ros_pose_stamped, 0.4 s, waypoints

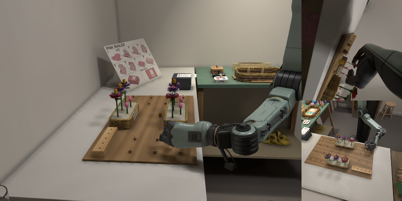R 338 417 843, 85 -49 -20, 51 86 5, 13, tips 22 33 128, 23 79 130, 8 53 89, -13 49 80. Base. Camera -197 1060 1261, 67 -66 -34, -72 -70 -4
pose: {position: {x: 0.3379, y: 0.4167, z: 0.8435}, orientation: {x: 0.222, y: 0.741, z: -0.149, w: 0.617}}
gripper: {position: 0.0135}
thumb: {thumb_x: 0.0218, thumb_y: 0.0334, thumb_z: 0.1284}
index: {index_x: 0.0232, index_y: 0.0793, index_z: 0.1304}
middle: {middle_x: 0.0082, middle_y: 0.0526, middle_z: 0.0891}
ring: {ring_x: -0.0132, ring_y: 0.0485, ring_z: 0.0799}
base: {forward: 0.0000, left: 0.0000, turn_left: 0.000}

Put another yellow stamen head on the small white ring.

pose: {position: {x: 0.3379, y: 0.4168, z: 0.8434}, orientation: {x: 0.222, y: 0.740, z: -0.149, w: 0.617}}
gripper: {position: 0.0403}
thumb: {thumb_x: 0.0230, thumb_y: 0.0132, thumb_z: 0.1477}
index: {index_x: 0.0242, index_y: 0.1077, index_z: 0.1500}
middle: {middle_x: 0.0062, middle_y: 0.0645, middle_z: 0.1265}
ring: {ring_x: -0.0132, ring_y: 0.0485, ring_z: 0.0800}
base: {forward: 0.0003, left: 0.0000, turn_left: 0.000}
